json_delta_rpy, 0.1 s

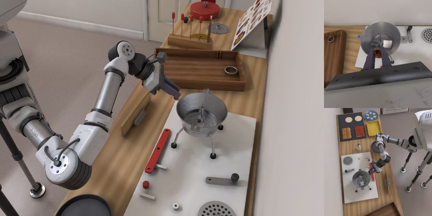R 723 214 1059, 72 24 -65, 32 -95 1, 18. Base. Camera 914 -488 1671, -24 69 -69, 94 33 0

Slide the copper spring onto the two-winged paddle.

{"arm": {"position": {"x": 18.8, "y": 3.7, "z": 8.4}, "rotation": {"roll": -0.1, "pitch": 0.1, "yaw": 0.9}, "grip": 0.12}}
